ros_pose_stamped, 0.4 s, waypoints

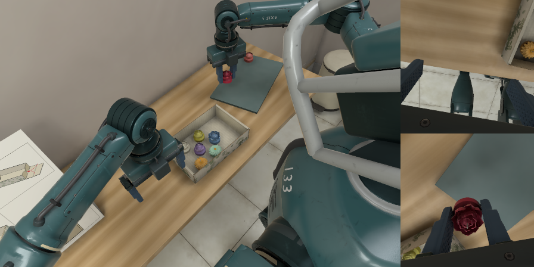R 504 -236 917, 1 0 -100, -36 -93 0, 35. L 352 162 971, 0 1 -100, -6 -100 -1, 110. Base. Camera 77 243 1477, 47 -37 -80, -70 -70 -9
right_pose: {position: {x: 0.5043, y: -0.2358, z: 0.9165}, orientation: {x: 0.983, y: -0.181, z: 0.005, w: 0.001}}
right_gripper: {position: 0.0352}
left_pose: {position: {x: 0.3517, y: 0.1620, z: 0.9708}, orientation: {x: -1.000, y: 0.030, z: -0.001, w: 0.003}}
left_gripper: {position: 0.1100}
base: {forward: 0.0000, left: 0.0000, turn_left: 0.000}

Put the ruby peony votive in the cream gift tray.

right_pose: {position: {x: 0.4462, y: -0.1007, z: 0.9025}, orientation: {x: 1.000, y: -0.031, z: 0.004, w: -0.002}}
right_gripper: {position: 0.0315}
left_pose: {position: {x: 0.3518, y: 0.1620, z: 0.9708}, orientation: {x: -1.000, y: 0.030, z: -0.001, w: 0.003}}
